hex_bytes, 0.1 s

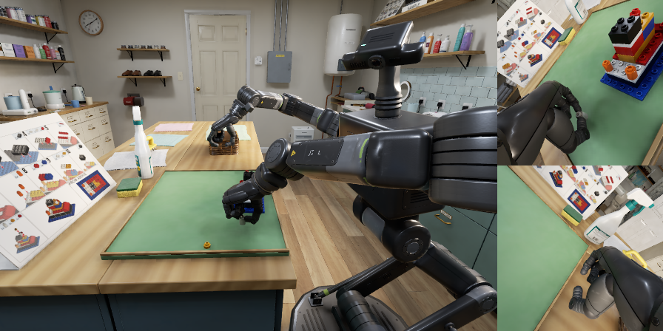R -105 278 934, -4 100 -1, -98 -4 -22, 12, tips 18 28 106, 17 66 107, 6 43 74, -10 40 66, -21 39 60. L -16 353 531, -4 100 3, 90 5 -44, 3, tips 18 -33 106, 18 -59 108, 6 -43 65, -10 -41 57, -22 -41 52. Base. Camera 392, 0 35 94, 100 -1 0

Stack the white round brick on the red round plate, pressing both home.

800800800800800800DE18008008008008008008008008008008008008008008008C27C473E7FF7FF791FFF800800800800800800800800800800800800800800800800800800
